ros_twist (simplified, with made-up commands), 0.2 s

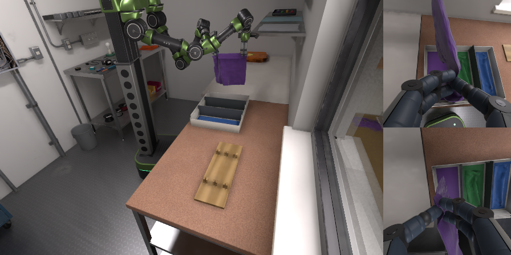R 742 -78 390, 0 0 -100, -23 -97 0, 0, tips 0 -16 143, 12 -3 143, -12 0 145. L 554 -31 384, 54 -28 -79, -36 -93 9, 0, tips 0 14 142, 12 3 144, -12 3 143. Base. Camera 605 -1495 768, -15 81 -57, 99 14 -6

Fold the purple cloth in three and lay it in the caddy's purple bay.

right_twist: {linear: {x: 0.007, y: 0.000, z: -0.004}, angular: {x: 0.00, y: 0.00, z: 0.00}}
right_gripper: {position: 0.000}
right_thumb: {thumb_x: 0.000, thumb_y: 0.000, thumb_z: 0.000}
right_index: {index_x: 0.000, index_y: 0.000, index_z: 0.000}
right_middle: {middle_x: 0.000, middle_y: 0.000, middle_z: 0.000}
left_twist: {linear: {x: 0.007, y: 0.000, z: -0.003}, angular: {x: 0.00, y: 0.00, z: 0.00}}
left_gripper: {position: 0.000}
left_thumb: {thumb_x: 0.000, thumb_y: 0.000, thumb_z: 0.000}
left_index: {index_x: 0.000, index_y: 0.000, index_z: 0.000}
left_middle: {middle_x: 0.000, middle_y: 0.000, middle_z: 0.000}
cmd_vel: {linear: {x: -0.002, y: 0.000}, angular: {z: 0.00}}
